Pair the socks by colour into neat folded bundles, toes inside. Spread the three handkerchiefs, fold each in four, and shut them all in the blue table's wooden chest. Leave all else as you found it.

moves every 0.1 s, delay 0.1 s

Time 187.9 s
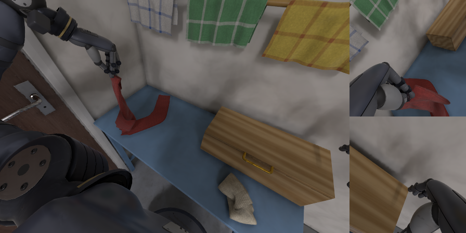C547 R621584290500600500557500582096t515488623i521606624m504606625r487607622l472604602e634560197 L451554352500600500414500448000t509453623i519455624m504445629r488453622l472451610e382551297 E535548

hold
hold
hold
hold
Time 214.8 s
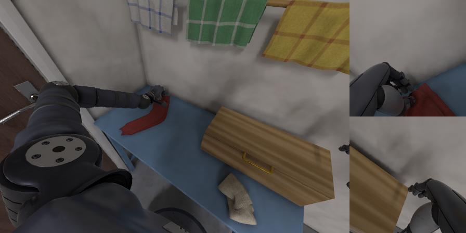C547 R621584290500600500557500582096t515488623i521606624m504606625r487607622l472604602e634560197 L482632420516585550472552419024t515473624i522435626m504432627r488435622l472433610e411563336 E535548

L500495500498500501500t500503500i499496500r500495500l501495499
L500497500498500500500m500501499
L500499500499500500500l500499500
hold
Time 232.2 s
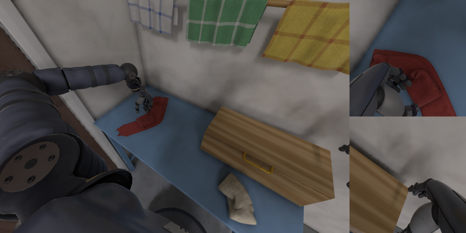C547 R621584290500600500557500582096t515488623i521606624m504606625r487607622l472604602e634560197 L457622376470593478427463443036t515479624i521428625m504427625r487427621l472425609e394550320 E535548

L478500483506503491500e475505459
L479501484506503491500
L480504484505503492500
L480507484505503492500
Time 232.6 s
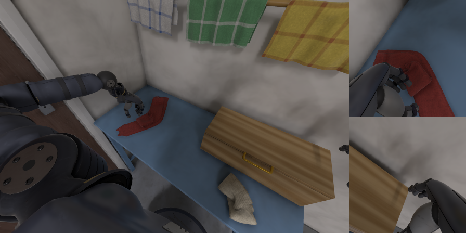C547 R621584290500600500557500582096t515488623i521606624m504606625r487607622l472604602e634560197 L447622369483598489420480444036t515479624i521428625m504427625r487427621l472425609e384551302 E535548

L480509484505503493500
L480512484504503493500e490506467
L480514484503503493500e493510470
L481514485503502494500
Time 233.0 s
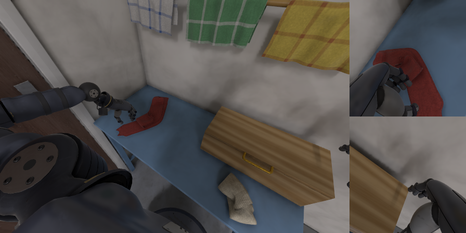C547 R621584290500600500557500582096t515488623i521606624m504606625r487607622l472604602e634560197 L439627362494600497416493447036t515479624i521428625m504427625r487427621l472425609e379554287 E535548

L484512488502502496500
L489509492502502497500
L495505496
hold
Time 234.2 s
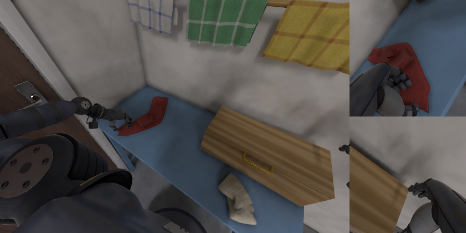C547 R621584290500600500557500582096t515488623i521606624m504606625r487607622l472604602e634560197 L435636359500600499414499449036t515479624i521428625m504427625r487427621l472425609e379557286 E535548

L502505502
L501503501
hold
hold
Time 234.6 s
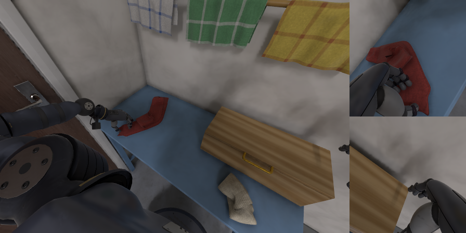C547 R621584290500600500557500582096t515488623i521606624m504606625r487607622l472604602e634560197 L435638360500600500414499449036t515479624i521428625m504427625r487427621l472425609e380557287 E535548

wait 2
L500501500
L500502500
L500503500
L500503500
L500504500m500500501
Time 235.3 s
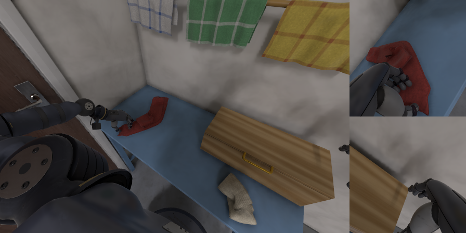C547 R621584290500600500557500582096t515488623i521606624m504606625r487607622l472604602e634560198 L435639361500600500414500449036t515479624i521428625m504428625r487427621l472425609e380557288 E535548

L499503500
hold
Li499498501
hold
Lm500499501
Lt500496500i500503500m500504500r500504500l500505500
Li500505500m500505500
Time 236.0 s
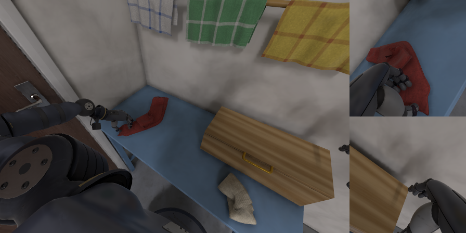C547 R621584290500600500557500582096t515488623i521606624m504606625r487607622l472604602e634560198 L435638361500600500414500449034t515478624i521429625m504429625r487428621l472426609e380557288 E535548

Lt500496500m500505500r500505500l500505500
Lt500496500i500505500m500505500r500504500l500505500
Li500505500m500505500r500505500l500505500
Lt500497500i500505500m500505500r500505500l501505500
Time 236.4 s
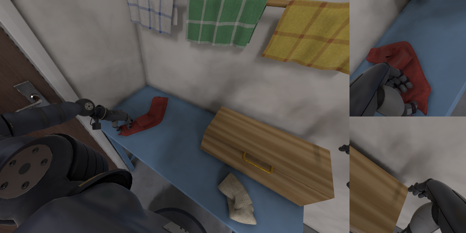C547 R621584290500600500557500582096t515488623i521606624m504606625r487607622l472604602e634560198 L435638361500600500414500449024t515473624i521434626m504435625r487434621l472433609e380557288 E535548

Lt500496500i500506500m500505500r500505500l501505500
Li500506500m500505500r500505500l500505500
Lt500496500i500506500m500505500r500505500l500505500
Lt500496500i500506500m500505500r500505500l500505500
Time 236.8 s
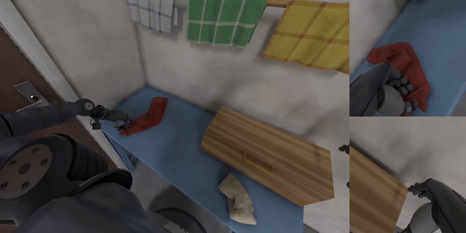C547 R621584290500600500557500582096t515488623i521606624m504606625r487607622l472604602e634560198 L435638361500600500414500449014t515469624i521440626m504441625r487441621l472439609e380557288 E535548

Lt500496500i500506500m500505500r500505500l500505500
Lt500496500i500506500m500505500r500505500l500505500
Lt500496500i500507499m500505500r500505500l500505500
Lt500495500i500507499m500505500r500505500l500505500
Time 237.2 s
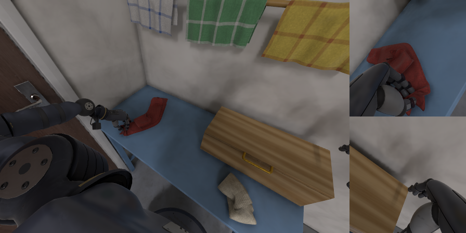C547 R621584290500600500557500582096t515488623i521606624m504606625r487607622l472604602e634560198 L435638361500600500414500449003t515465624i521447626m504447625r487447622l472446609e380557288 E535548

Lt500495500i500506499m500505500r500505500l500505500
Lt500494500i500505499m500505500r500505500
L499504499t500495499i500503499m500502500
Lt501488496i500507497m500503498
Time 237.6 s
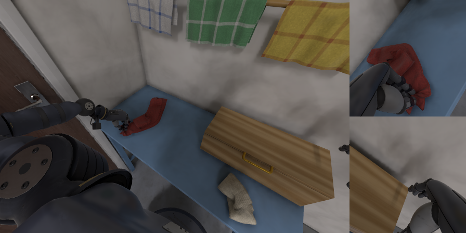C547 R621584290500600500557500582096t515488623i521606624m504606625r487607622l472604602e634560198 L435638361500600500414500449000t515465626i521449626m504451626r487453622l472450609e380557288 E535548

Lt502480493i499512495m501505497
Lt502475491i498515494m501507497
L499503499t502475491
hold
hold
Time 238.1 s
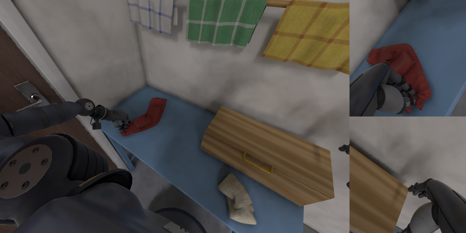C547 R621584290500600500557500582096t515488623i521606624m504606625r487607622l472604602e634560198 L435638361500600500414500449000t514464625i520450626m504451626r487453622l472451609e380557288 E535548

hold
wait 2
L500497500
L501493501499500501500
L502489502498499502500
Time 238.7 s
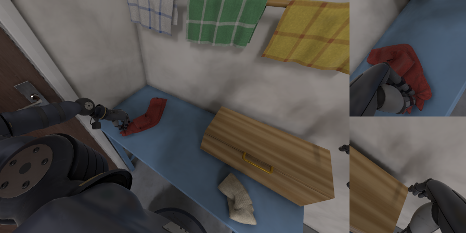C547 R621584290500600500557500582096t515488623i521606624m504606625r487607622l472604602e634560197 L436637361499600499414499448000t514464625i519450626m504451626r487453622l472451609e380556287 E535548

L503487502498499503500
L505486502498499503500
L506487503497498504500
L507487505497497505500
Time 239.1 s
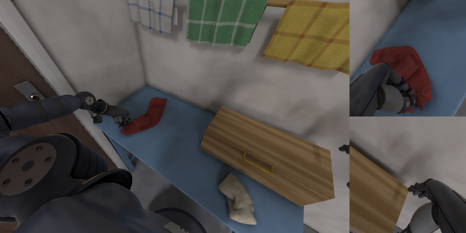C547 R621584290500600500557500582096t515488623i521606624m504606625r487607622l472604602e634560197 L437631362494600496416492447000t514464625i519450625m504451626r487453622l472451609e380553290 E535548

L508487506497497505500
L509487507496496505500
L510489507495496506500
L511492508495496507500
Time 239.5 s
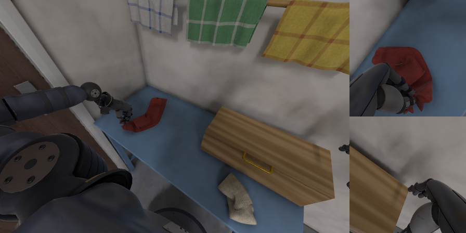C547 R621584290500600500557500582096t515488623i521606624m504606625r487607622l472604602e634560197 L441625364486598489420482443000t514464625i519450625m504451626r487453622l472451609e382551297 E535548

L511494508496496507500
L511497508496497507500
L512499508495497507500
L513500509494496507500
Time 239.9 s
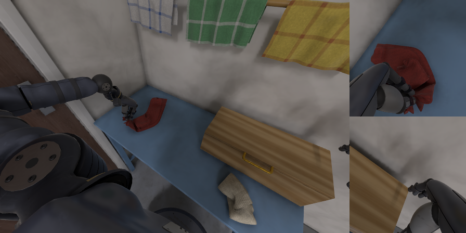C547 R621584290500600500557500582096t515488623i521606624m504606625r487607622l472604602e634560197 L445624368477595481426470440000t514464625i519450625m504451626r487453622l472451609e386550307 E535548

L513501510494496508500
L513501510494496508500
L513500509493497507500
L512500508493497507500
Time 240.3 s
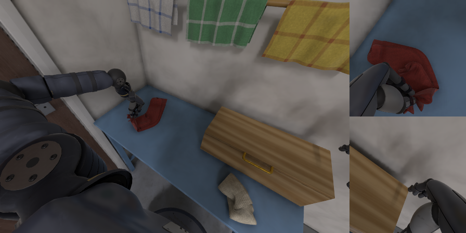C547 R621584290500600500557500582096t515488623i521606624m504606625r487607622l472604602e634560197 L451624372467589469434455440000t514464625i519450625m504451626r487453622l472451609e394550320 E535548

L512501508493497508500
L511502508493498508500
L510504507494498508500
L510506507494498507500
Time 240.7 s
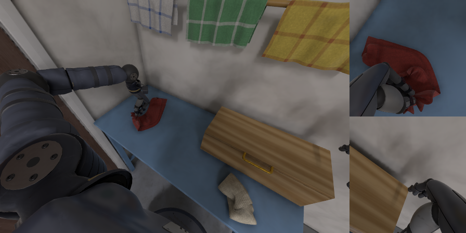C547 R621584290500600500557500582096t515488623i521606624m504606625r487607622l472604602e634560197 L455625375458581459442441443000t514464625i519450625m504451626r487453622l472451609e404550331 E535548

L509508507493499507500
L509511506493499508500e527500521
L508512505493499507500e526499519
L507510505494499505500e522501514
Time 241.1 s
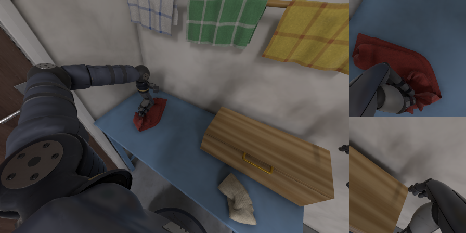C547 R621584290500600500557500582096t515488623i521606624m504606625r487607622l472604602e634560197 L459629377451571449450429449000t514464625i519450625m504451626r487453622l472451609e415550340 E535548

L505507503496500504500e517504510
hold
hold
L499500500500500500500
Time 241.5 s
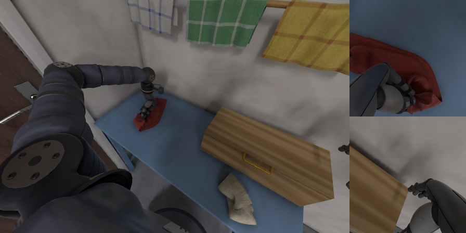C547 R621585290500600500557500582096t515488623i521606624m504606625r487607622l472604602e634561197 L460631378448567447453426452000t514464625i519450625m504451626r487453622l472451609e419551342 E535548

hold
hold
hold
hold
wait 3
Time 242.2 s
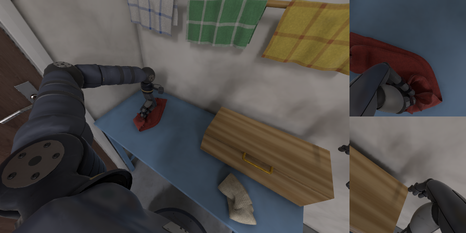C547 R621585290500600500557500582096t515488623i521606624m504606625r487607622l472604602e634561197 L460631378448567447453426452000t514464625i519450625m504451626r487453622l472451609e419551342 E535548

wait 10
L501499501t503478492i500511496m500504497r500498500l500499500
L502499502t502491496i501499499m500494499r499489501l499493501
L503498503t501506499i502486501m500487500r500485501l499481501
L504497503t501512499i501481501m500485500r500482501l500480500
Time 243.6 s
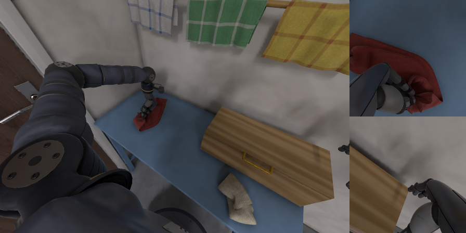C547 R621585290500600500557500582096t515488623i521606624m504606625r487607622l472604602e634561197 L461631379448567447453426452001t515462624i520447626m504445625r487444622l471443610e420551343 E535548

L504496504t500515500i501482499m500486500r501490499
L504495504t500509500i500490499r500492499l501494499
L503496503t500503500i500497499
L502497502
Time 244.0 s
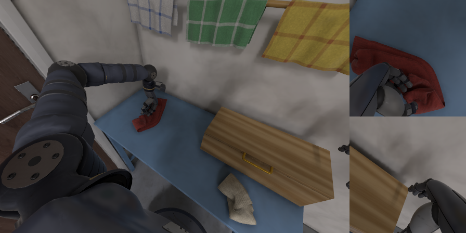C547 R621585290500600500557500582096t515488623i521606624m504606625r487607622l472604602e634561197 L462629380448567447453426452030t515476624i521430626m504431625r487432622l472429609e422551343 E535548

hold
Lr500499500
hold
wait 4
L499494499502500499500t500495500i500504500m500505500r500505500l500505500
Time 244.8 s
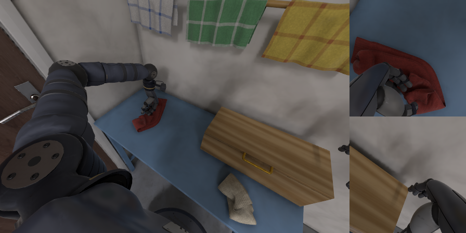C547 R621585290500600500557500582096t515488623i521606624m504606625r487607622l472604602e634561197 L463628381448567447453426452030t515476624i521430625m504431625r487430622l472429609e422551344 E535548

L498488498505500497500
L496485495507500494500i500504500m500505500r500505500l500505500
L494485493508500491500t500496500i500504500m500503500r500503500
L491490491509500491500t500498500i500501500m500501500r500502500
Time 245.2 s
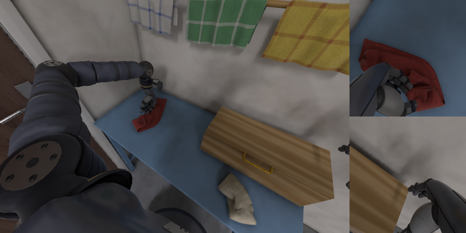C547 R621585290500600500557500582096t515488623i521606624m504606625r487607622l472604602e634561197 L461623379455576454447435445020t515471624i521435625m504437625r487436622l472434609e412549338 E535548

L489497489510500491500t501491498i500504499m500503499l501501500
L487500486510500490500t500499500i500501500m500501500
L486501483509500490500t500493498i500505499m500503499
L487502484507500492500t500501500i500499500m501500500
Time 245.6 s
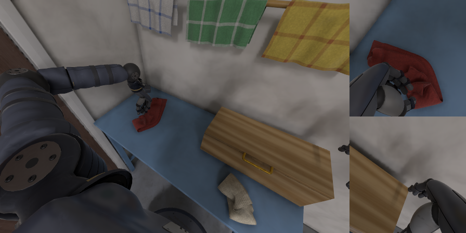C547 R621585290500600500557500582096t515488623i521606624m504606625r487607622l472604602e634561197 L456623373466588466439453437012t515466623i521438625m504439625r487437622l473435609e398550325 E535548

L490502488505500494500t500503501i500499500m500499500
L495501494503500497500i500498501
hold
hold
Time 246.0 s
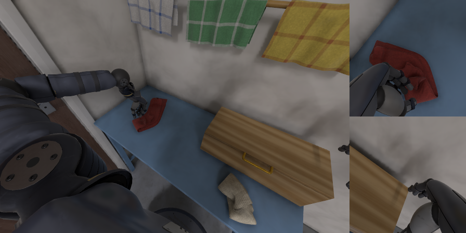C547 R621585290500600500557500582096t515488623i521606624m504606625r487607622l472604602e634561197 L454623370471591471436459434016t515468624i521437625m504438625r487437622l473435609e393550319 E535548

hold
L497501498500502499500
L493502495501505498500
L490505493502507497500
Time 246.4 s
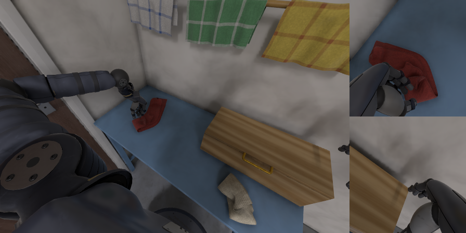C547 R621585290500600500557500582096t515488623i521606624m504606625r487607622l472604602e634561197 L452624369471592473434461436016t515469624i521437625m504438625r487437622l473435609e392550317 E535548

L489508493503508497500e491503485
L491509495502506497500e494504488
L495510497501504498500
L497513498
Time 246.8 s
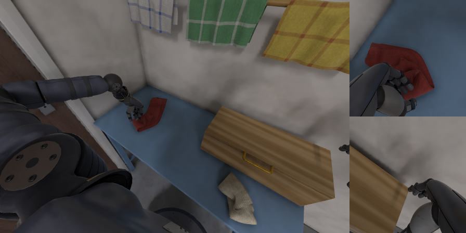C547 R621584290500600500557500582096t515488623i521606624m504606625r487607622l472604602e634560197 L449627367473594478426465442016t515469624i521437625m504438625r487437622l473435609e389550312 E535548

L499514500500501500500
L504510503
L508506505
L510502507
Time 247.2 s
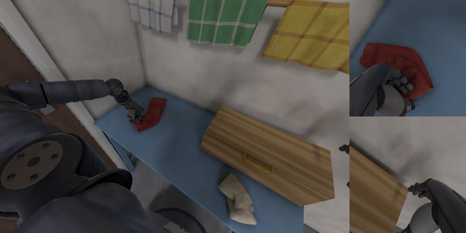C547 R621584290500600500557500582096t515488623i521606624m504606625r487607622l472604602e634560197 L450632368473594479426465443016t515469624i521437625m504438625r487437622l473435609e391550315 E535548

L511500508
L511500509
L512500508
L512500508
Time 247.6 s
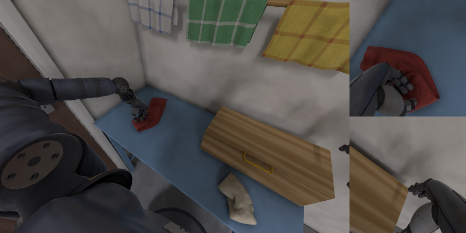C547 R621584290500600500557500582096t515488623i521606624m504606625r487607622l472604602e634560197 L455632372473594479426465443016t515469624i521437625m504438625r487437622l473435609e394550320 E535548

L511500509
L511499509
L511499509
L512500508
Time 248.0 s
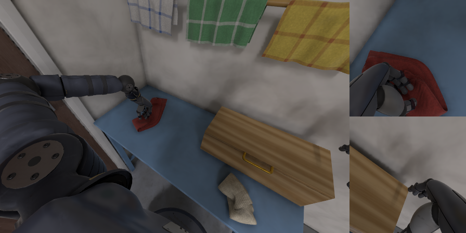C547 R621584290500600500557500582096t515488623i521606624m504606625r487607622l472604602e634560197 L460632376473594478426465443016t515469624i521437625m504438625r487437622l473435609e398550325 E535548

L512500508
L511500509
L512500509500499500500
L512500508
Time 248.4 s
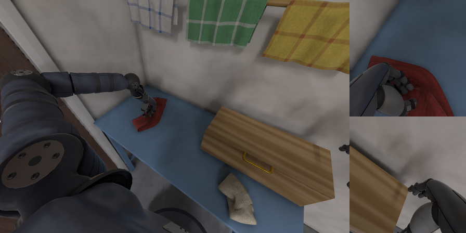C547 R621584290500600500557500582096t515488623i521606624m504606625r487607622l472604602e634560197 L465632380473594478426465442016t515469624i521437625m504438625r487437622l473435609e403551330 E535548

L511500508500498500500
L511500509e510497510
L510499510501498499500
L508497510501497499500
